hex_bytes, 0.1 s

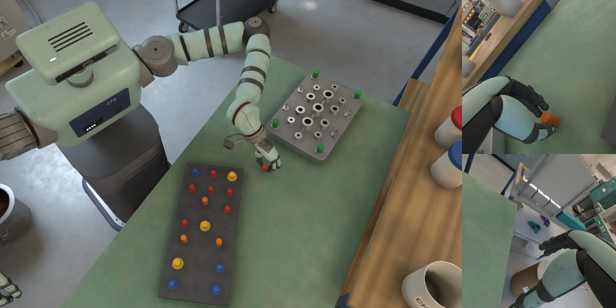R -374 573 114, 0 100 0, 51 0 -86, 81, tips 13 -10 103, 18 89 104, 3 90 105. L 114 878 479, 0 100 0, -85 0 52, 17, tips 12 -25 104, 20 -54 105, 5 -55 105. Base. Camera 908, 1 86 51, 100 -1 0

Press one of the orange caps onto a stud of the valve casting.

8008008008008008000008008008008008008008008008007FF801818800800800E4B800800800800800800800800800800800800
